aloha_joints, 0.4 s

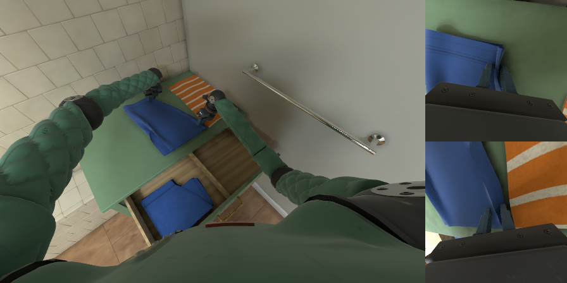R joints 23 15 -25 91 47 -89 3, 780 -80 843, 6 48 -88, 43 -80 -41, 20. L joints 69 12 -92 38 56 -72 62, 1055 206 845, 19 36 -91, 46 -85 -24, 20. Torso joints 858. Base. Camera 137 -16 1604, 54 -12 -83, -21 -98 0
[1.212, 0.207, -1.604, 0.663, 0.980, -1.252, 1.088, 0.19, 0.399, 0.269, -0.430, 1.584, 0.825, -1.551, 0.051, 0.18, 0.858, 0.000, 0.000, 0.000]

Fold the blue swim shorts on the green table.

[1.213, 0.193, -1.602, 0.644, 0.981, -1.250, 1.081, 0.19, 0.402, 0.272, -0.427, 1.578, 0.829, -1.550, 0.045, 0.18, 0.858, 0.000, 0.000, 0.000]
